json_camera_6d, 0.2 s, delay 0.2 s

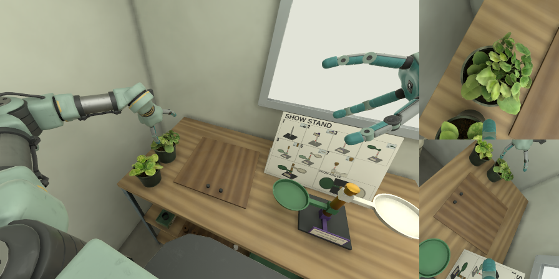R 253 -67 321, -80 22 56, 19 -79 58, 142, tips 0 -82 147, 71 41 147, -71 41 147. L -229 -70 742, -3 24 97, 84 -52 16, 142, tips 0 82 146, 71 -41 146, -71 -41 147. Base. Head 25 42. Camera 1518, 0 -74 -67
{"right": {"position": [0.253, -0.067, 0.321], "rotation": [-0.574, -0.568, -0.590, 0.189, -0.793, 0.579], "gripper": 0.142, "thumb": [0.000, -0.082, 0.147], "index": [0.071, 0.041, 0.147], "middle": [-0.071, 0.041, 0.147]}, "left": {"position": [-0.229, -0.070, 0.742], "rotation": [-0.544, -0.818, 0.185, 0.838, -0.522, 0.159], "gripper": 0.142, "thumb": [0.000, 0.082, 0.146], "index": [0.071, -0.041, 0.146], "middle": [-0.071, -0.041, 0.147]}, "base": [0.000, 0.000, 0.000], "head": [0.437, 0.732]}

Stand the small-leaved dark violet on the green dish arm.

{"right": {"position": [0.253, -0.067, 0.320], "rotation": [-0.574, -0.568, -0.590, 0.189, -0.793, 0.579], "gripper": 0.142, "thumb": [0.000, -0.082, 0.147], "index": [0.071, 0.041, 0.147], "middle": [-0.071, 0.041, 0.147]}, "left": {"position": [-0.229, -0.062, 0.750], "rotation": [-0.581, -0.762, 0.285, 0.813, -0.532, 0.236], "gripper": 0.142, "thumb": [0.000, 0.082, 0.146], "index": [0.071, -0.041, 0.146], "middle": [-0.070, -0.041, 0.147]}, "base": [0.000, 0.000, 0.000], "head": [0.440, 0.731]}
